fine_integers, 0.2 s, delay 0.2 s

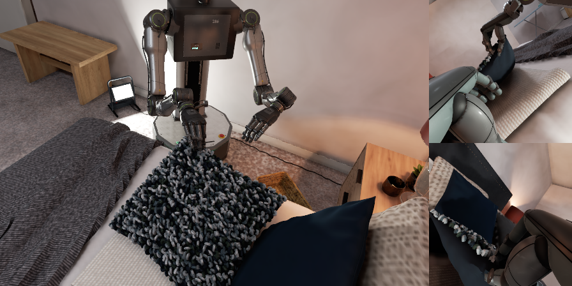R 831 -225 809, 65 2 -76, 76 2 65, 16, tips 22 26 149, 23 51 146, 2 69 153, -14 69 144, -32 103 131. L 718 59 721, 20 -38 -90, -41 81 -43, 100, tips 18 3 148, 25 -115 150, 5 -114 149, -15 -116 145, -33 -116 126. Camera 1625 -523 1572, -69 30 -66, 32 94 10
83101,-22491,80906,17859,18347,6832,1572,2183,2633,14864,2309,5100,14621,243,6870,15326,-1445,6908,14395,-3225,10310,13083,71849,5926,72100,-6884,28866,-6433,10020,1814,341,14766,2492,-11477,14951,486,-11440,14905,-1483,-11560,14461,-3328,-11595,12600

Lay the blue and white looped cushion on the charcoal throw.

82486,-23476,81364,17890,18625,6897,53,2171,6382,13653,2318,4091,14118,555,4777,14428,-1445,6708,14295,-3302,10634,12969,71847,5934,72105,-6884,28862,-6442,10011,1821,345,14763,2489,-11417,14870,485,-11418,14905,-1489,-11574,14463,-3326,-11621,12644
